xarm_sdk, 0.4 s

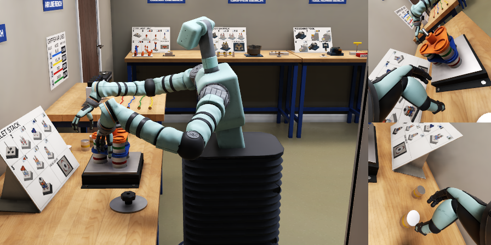R 654 -132 104, 0 0 -100, 83 55 0, 52, tips 13 7 104, 18 72 105, 3 72 105. L 479 333 162, 0 0 -100, -55 84 0, 58, tips 12 -4 105, 18 -74 105, 3 -74 105. Base. Camera 225 1801 707, -2 -96 -28, -100 2 0
right.set_servo_cartesian([653.6, -131.9, 104.3, 179.8, 0.0, 123.5])
right.set_gripper_position(554)
right.move_thumb(12.8, 6.7, 104.3)
right.move_index(18.2, 71.8, 105.1)
right.move_middle(3.2, 71.7, 104.6)
left.set_servo_cartesian([478.6, 333.4, 161.6, 179.9, -0.1, -146.9])
left.set_gripper_position(608)
left.move_thumb(12.4, -4.1, 104.6)
left.move_index(17.8, -74.4, 105.3)
left.move_middle(3.4, -74.4, 105.4)
base.move(0.0, 0.0, 0.0)

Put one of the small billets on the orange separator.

right.set_servo_cartesian([653.4, -131.7, 95.8, 179.8, 0.0, 123.5])
right.set_gripper_position(556)
right.move_thumb(12.9, 6.9, 104.3)
right.move_index(18.1, 71.5, 105.1)
right.move_middle(3.2, 71.9, 104.6)
left.set_gripper_position(611)
left.move_thumb(12.5, -3.8, 104.6)
left.move_index(17.8, -74.8, 105.2)
left.move_middle(3.4, -74.6, 105.4)
